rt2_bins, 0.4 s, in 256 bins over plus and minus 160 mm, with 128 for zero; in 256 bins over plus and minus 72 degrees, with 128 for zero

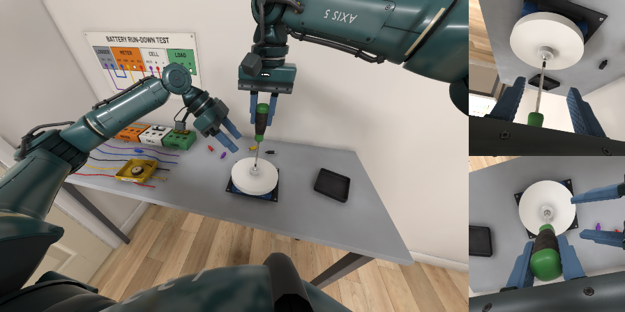R 472 43 1060, 0 0 -100, 2 100 0, 29. L 471 110 983, 6 -65 -76, 100 8 2, 56. Base. Camera 111 21 1243, 74 19 -65, 25 -97 0

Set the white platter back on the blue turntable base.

0 127 129 128 128 129 206 255 128 128 128 128 128 128 126 128 128 128
